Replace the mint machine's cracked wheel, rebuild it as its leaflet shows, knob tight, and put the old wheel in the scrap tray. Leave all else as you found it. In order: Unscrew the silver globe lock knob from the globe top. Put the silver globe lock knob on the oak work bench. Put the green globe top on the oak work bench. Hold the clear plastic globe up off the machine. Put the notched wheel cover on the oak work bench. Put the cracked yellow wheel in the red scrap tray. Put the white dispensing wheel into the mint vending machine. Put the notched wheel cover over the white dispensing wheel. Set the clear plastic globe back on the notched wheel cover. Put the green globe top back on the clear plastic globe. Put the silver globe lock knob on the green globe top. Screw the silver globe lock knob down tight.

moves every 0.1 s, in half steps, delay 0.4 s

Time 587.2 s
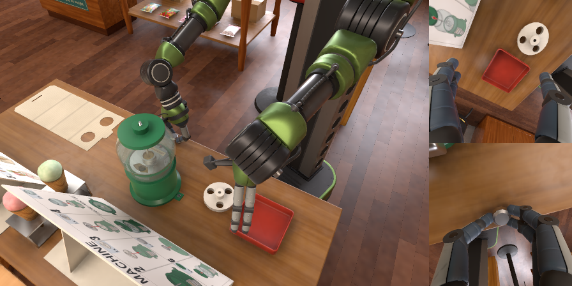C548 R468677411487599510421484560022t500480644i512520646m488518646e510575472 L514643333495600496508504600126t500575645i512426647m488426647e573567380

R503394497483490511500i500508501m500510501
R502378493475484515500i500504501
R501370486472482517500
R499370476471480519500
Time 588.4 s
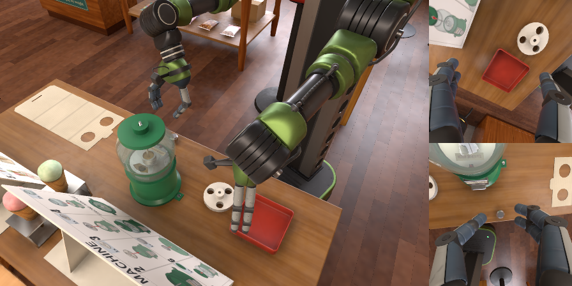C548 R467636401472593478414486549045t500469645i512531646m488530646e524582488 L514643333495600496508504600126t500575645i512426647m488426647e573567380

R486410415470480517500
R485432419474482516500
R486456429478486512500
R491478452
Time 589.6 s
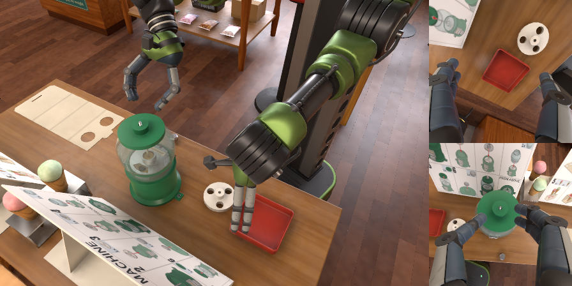C548 R462608374464575444408482535045t500469645i512531646m488530646e518579479 L514643333495600496508504600126t500575645i512426647m488426647e573567380

R479552468
R485542475
R489532483
hold
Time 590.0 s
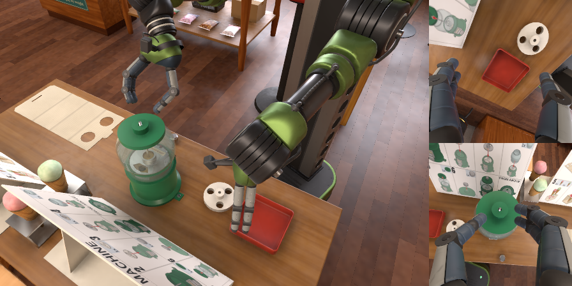C548 R460612371464575444408482535045t500469645i512531646m488530646e516578476 L514643333495600496508504600126t500575645i512426647m488426647e573567380

hold
R500502500
hold
hold
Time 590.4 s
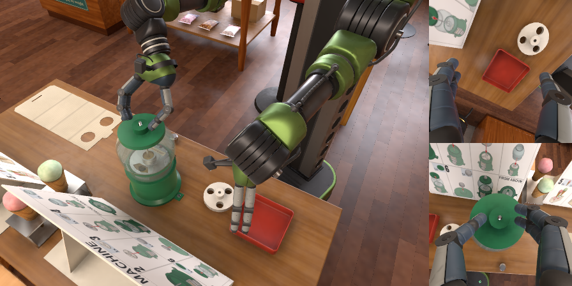C548 R457618368464575444408482535045t500469645i512531646m488530646e514577474 L514643333495600496508504600126t500575645i512426647m488426647e573567380

hold
Rt500506500m500492500
Rm500495502
Rm500495502
Rm500494501
Rt500503500m500492499
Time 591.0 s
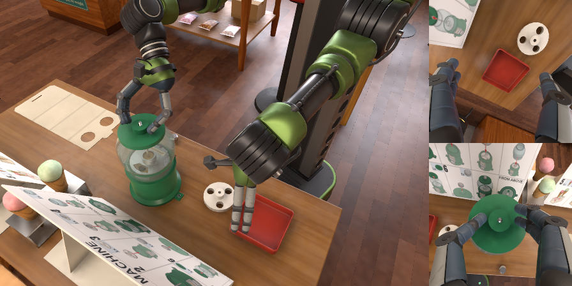C548 R457619367464575444408482535044t500469645i512531646m488529646e514577473 L514643333495600496508504600126t500575645i512426647m488426647e573567380

Rt500504501m500491499
Rt500505501m500491499
Rt500506500
hold
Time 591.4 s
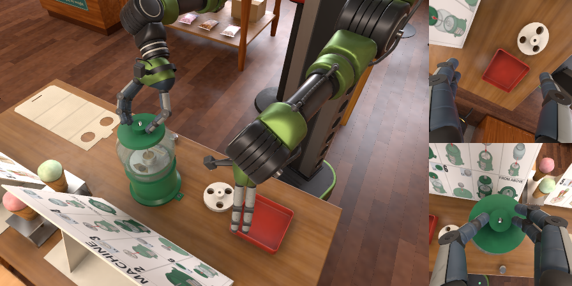C548 R457619367464575444408482535037t500473645i512531646m488524648e514577473 L514643333495600496508504600126t500575645i512426647m488426647e573567380

Rt500507497
Rt500506496
Rt500503496
hold
hold
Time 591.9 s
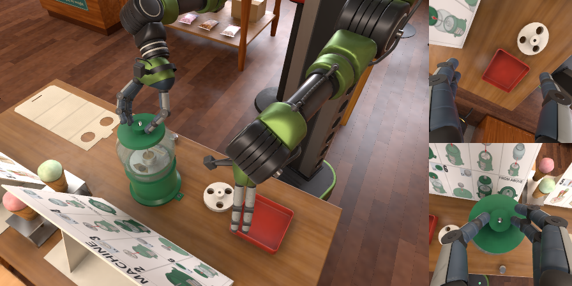C548 R457619367464575444408482535036t500474647i512531646m488523649e514577473 L514643333495600496508504600126t500575645i512426647m488426647e573567380

R503482503
R503464503
R503442503
R501430501
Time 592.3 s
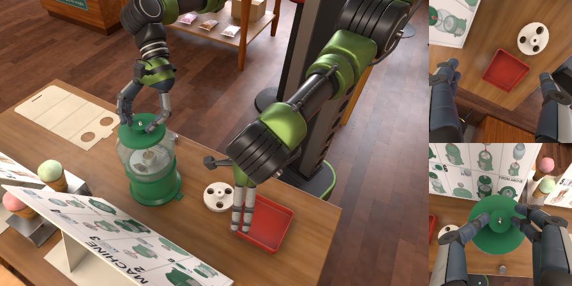C548 R457619367464575444408482535036t500474644i512531646m488522649e514577473 L514643333495600496508504600126t500575645i512426647m488426647e573567380

R500442503
Rt500500502
hold
hold
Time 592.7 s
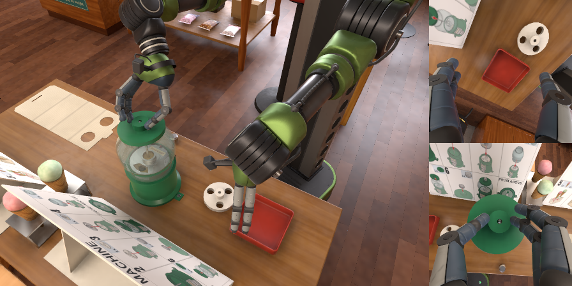C548 R457614367464575444408482535036t500474644i512531646m488522649e514577473 L514643333495600496508504600126t500575645i512426647m488426647e573567380

R501498501
hold
Rt500497500i500497500m500512499
R503500503t500494500i500501500m500516499
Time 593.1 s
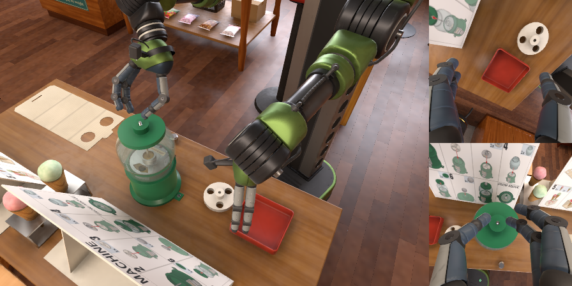C548 R457608367464575444408482535031t500475645i512531646m488515647e514577473 L514643333495600496508504600126t500575645i512426647m488426647e573567380

R501504501t500494500i500501500
R501508501
R501512501
R501516501
R503522503
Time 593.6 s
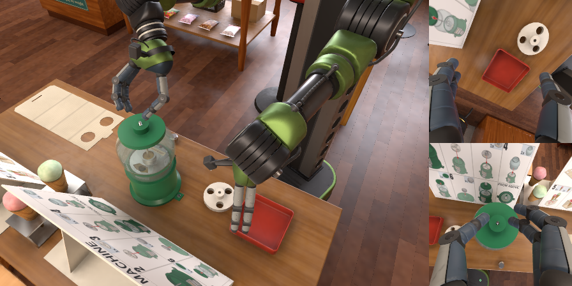C548 R457608367464575444408482535040t500471645i512530646m488526647e514577473 L514643333495600496508504600126t500575645i512426647m488426647e573567380

R503526503
R503530503
R503530503
R503532503
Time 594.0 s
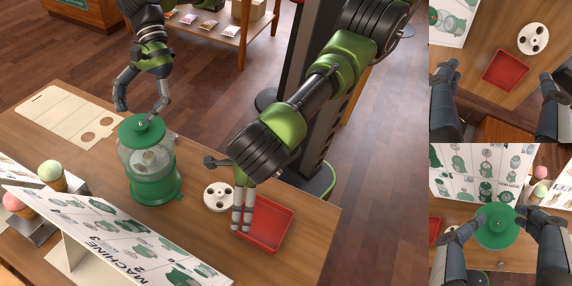C548 R457610367464575444408482535046t500468645i512531646m488531647e514577473 L514643333495600496508504600126t500575645i512426647m488426647e573567380

R503528503
R503522503
R503514503
hold
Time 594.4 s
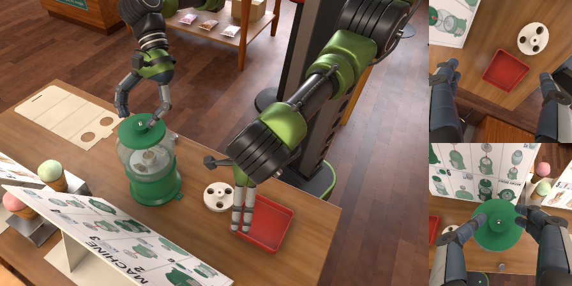C548 R457615367464575444408482535046t500468645i512531646m488531647e514577473 L514643333495600496508504600126t500575645i512426647m488426647e573567380

R500502503
hold
hold
hold
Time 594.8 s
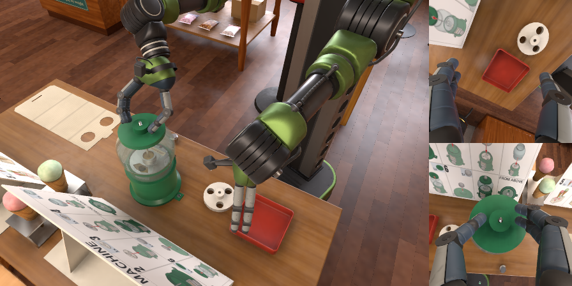C548 R458619367464575444408482535046t500468645i512531646m488531647e514577474 L514643333495600496508504600126t500575645i512426647m488426647e573567380

Rt500506500m500492500
Rm500495502
Rm500495502
Rm500494501
Rt500503500m500491500
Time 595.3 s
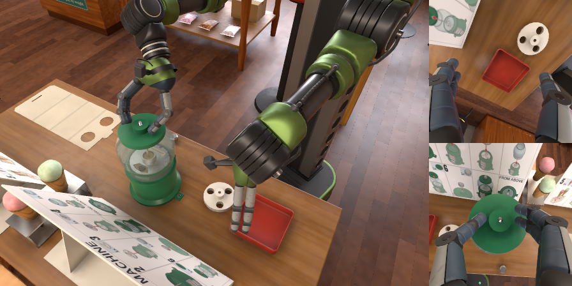C548 R457619367464575444408482535046t500468645i512531646m488531647e514577474 L514643333495600496508504600126t500575645i512426647m488426647e573567380

Rt500504500m500491499
Rt500505499m500490498
Rt500506499
Rt500507498m500491498
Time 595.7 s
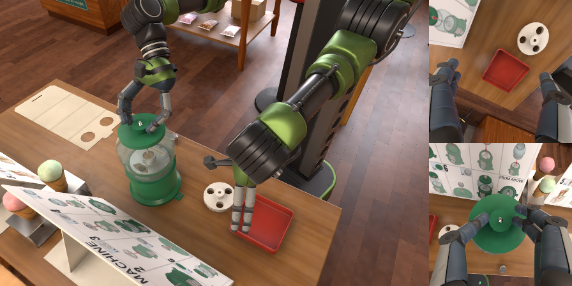C548 R457619367464575444408482535037t500473646i512531646m488524649e514577474 L514643333495600496508504600126t500575645i512426647m488426647e573567380

hold
Rt500507498
Rt500507498
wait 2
R501482501
R501464501
R501442501
R501430501
R503442503
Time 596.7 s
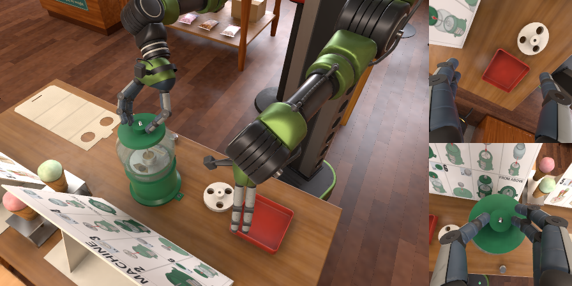C548 R457619367464575444408482535036t500475645i512531646m488523649e514577474 L514643333495600496508504600126t500575645i512426647m488426647e573567380

hold
hold
hold
hold
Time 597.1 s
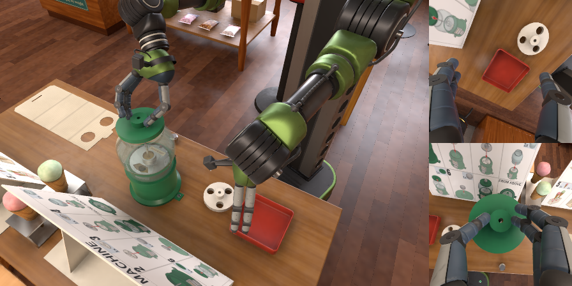C548 R457611367464575444408482535035t500475645i512531646m488523649e514577473 L514643333495600496508504600126t500575645i512426647m488426647e573567380

hold
R484490536499506501500
R470484571500512500500
R454490606500518500500
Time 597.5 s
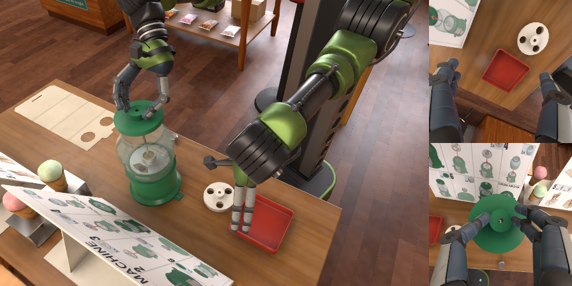C548 R458608367464575444408482535035t500475645i512531646m488523649e514577473 L514643333495600496508504600126t500575645i512426647m488426647e573567380

R446502624501520501500
R444526628503522500500
R444546625503524500500
R450570614503524500500
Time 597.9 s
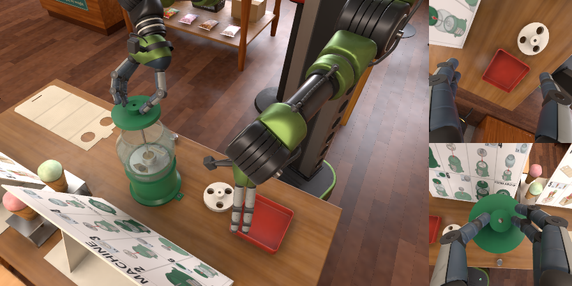C548 R454607375462575446410482539035t500475645i512531646m488523649e515578477 L514643333495600496508504600126t500575645i512426647m488426647e573567380

R454590603501524501500
R461608591501524501500
R466618581501524501500
R472626570503524500500 L501498501
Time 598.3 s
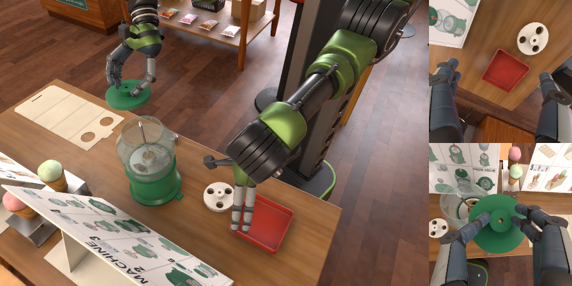C548 R445613394456575451415482549035t500475645i512531646m488523649e519581487 L514643333495600496508504600126t500575645i512426647m488426647e573567380

R475632561503524500500
R482638552503524500500
R486640543501526501500
R490640534501524501500
